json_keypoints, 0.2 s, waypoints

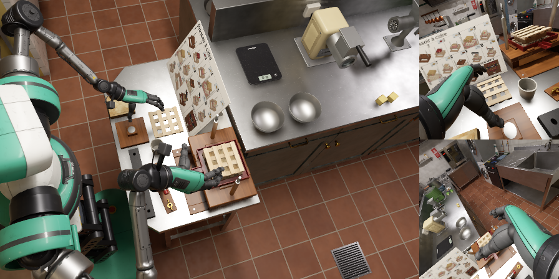R 451 -114 535, 55 62 -56, 65 -74 -18, 96, tips 15 -12 123, 21 106 124, 4 106 125, -13 107 122, -28 104 102. L 364 286 114, 21 -37 -91, -98 -1 -22, 96, tips 15 23 117, 21 -116 117, 4 -117 118, -12 -118 115, -28 -113 96. Base. Camera 288 -431 1424, 20 37 -90, 95 -30 9
{"right": {"points": [384.5, -188.4, 601.8, 413.2, -71.1, 545.5, 488.5, -156.8, 524.7], "thumb": [14.9, -12.0, 123.1], "index": [21.1, 105.6, 124.2], "middle": [3.9, 106.3, 125.3], "ring": [-12.5, 106.7, 121.6], "little": [-28.2, 104.3, 102.2]}, "left": {"points": [339.3, 330.6, 223.1, 307.6, 285.5, 101.8, 420.7, 286.8, 127.2], "thumb": [15.0, 23.0, 117.2], "index": [21.2, -116.3, 117.3], "middle": [4.3, -117.4, 118.4], "ring": [-12.4, -117.6, 114.8], "little": [-27.6, -112.8, 96.1]}, "base": [0.0, 0.0, 0.000]}

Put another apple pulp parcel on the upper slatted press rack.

{"right": {"points": [384.3, -188.4, 602.1, 413.0, -71.1, 545.8, 488.3, -156.8, 525.0]}, "left": {"points": [319.3, 374.2, 211.2, 278.2, 332.2, 91.5, 393.0, 332.9, 108.0], "thumb": [15.0, 23.2, 117.1], "index": [21.3, -116.4, 117.2], "middle": [4.3, -117.3, 118.4], "ring": [-12.5, -118.2, 115.1], "little": [-28.6, -114.2, 95.0]}}
